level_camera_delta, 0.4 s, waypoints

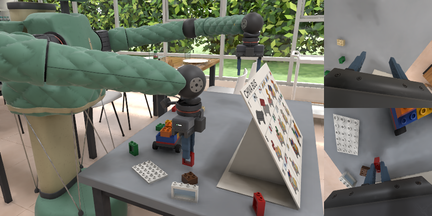R 66 360 652, 0 100 0, 51 0 86, 14. L 377 228 1123, 0 100 0, 94 0 -34, 67. Base. Camera 1154, -1 32 95, 100 2 0

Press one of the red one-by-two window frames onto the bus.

R476453535500553500493 L500500500 B500500500
